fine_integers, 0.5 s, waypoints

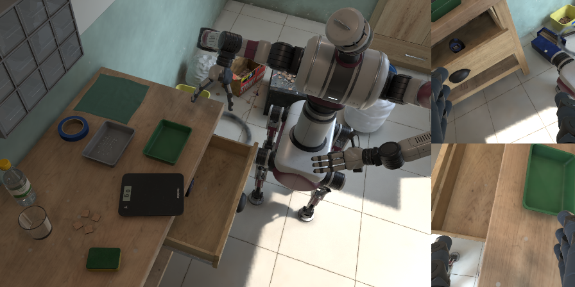R 409 -436 286, 54 -5 -84, 23 -95 20, 126, tips 0 -75 145, 23 74 147, 0 74 147, -23 74 147. L 463 33 220, -7 -80 -60, -82 38 -42, 126, tips 0 76 145, 23 -74 147, 0 -74 147, -23 -74 147. Camera 1375 -173 1301, -60 -14 -79, -32 94 8
40862,-43580,28643,28662,4268,8235,12610,0,-7530,14509,2303,7363,14674,0,7363,14674,-2303,7363,14674,46314,3251,21977,11092,-21887,10411,12610,0,7575,14485,2303,-7409,14653,0,-7409,14653,-2303,-7409,14653

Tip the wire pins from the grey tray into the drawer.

42946,-44970,28143,28958,4080,7425,10899,0,-6309,14511,2303,6140,14676,0,6140,14676,-2303,6140,14676,46394,3191,21739,11106,-21843,10370,12610,0,7575,14485,2303,-7410,14652,0,-7410,14652,-2303,-7410,14652
